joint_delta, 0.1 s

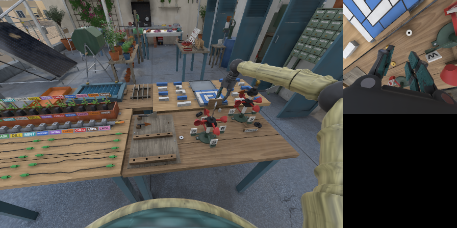R joints 104 43 66 68 -65 -79 -116, 913 -370 156, -3 17 -99, -69 -71 -10, 39. Torso joints 607. Base. Camera 134 -1 677, 75 0 -66, 1 -100 0

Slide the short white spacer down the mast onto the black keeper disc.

R477502508504448510302500 B500500500
